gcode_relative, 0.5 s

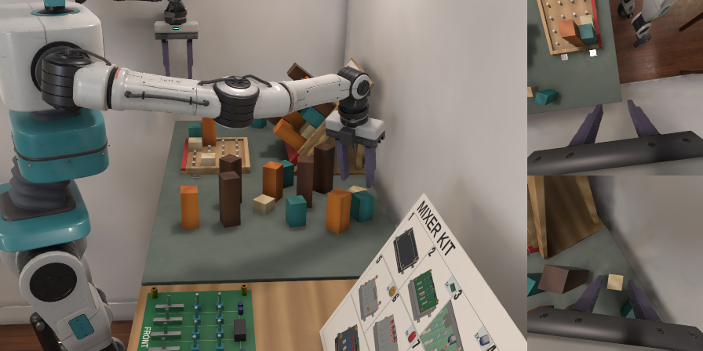R 686 -272 63, 21 13 -97, 49 -87 -1, 57. L 463 427 167, 0 0 -100, -93 36 0, 58. Camera -79 -1379 675, 38 82 -42, 91 -42 1

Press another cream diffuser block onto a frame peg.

T1 G91 G1 X0.5 Y-1.1 Z-9.2 A0.0 B0.0 C0.0 S57.6
